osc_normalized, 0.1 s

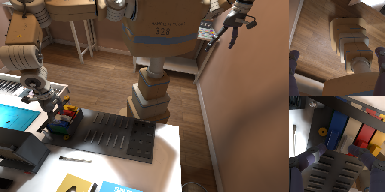R 233 -608 142, 0 0 -100, -97 24 0, 37, tips 0 -27 146, 0 27 147. L 281 144 438, 0 0 -100, 0 -100 0, 126, tips 0 75 146, 0 -74 147. Base. Camera 682 -431 689, -61 33 -72, 38 92 11

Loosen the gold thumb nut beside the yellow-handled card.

[-0.045, 0.006, 0.001, 0.005, 0.005, -0.323, 0.41, 0.000, 0.000, 0.000, 0.000, 0.000, 0.000, 0.000, 0.000, 0.000, 0.000, 0.000, 0.000, -1.00, 0.000, 0.000, 0.000, 0.000, 0.000, 0.000, 0.000, 0.000, 0.000]
